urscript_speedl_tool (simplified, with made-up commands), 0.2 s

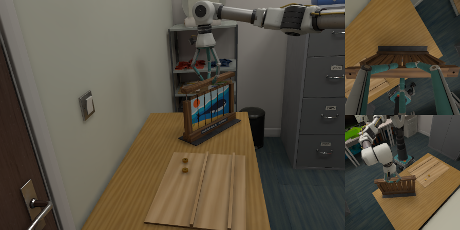R 130 357 1218, 3 100 -5, 97 -2 23, 33, tips 0 -21 198, 17 7 198, -25 14 200. Base. Camera 595, -3 38 92, 100 8 0

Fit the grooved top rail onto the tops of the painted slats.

speedl(in_tool([0.000, 0.000, 0.018, 0.00, 0.00, 0.00]), a=5)
rq_move(229)
set_thumb([0.000, 0.000, 0.000])
set_index([0.000, 0.000, 0.000])
set_middle([0.000, 0.000, 0.000])
set_base([0.000, 0.000, 0.00])
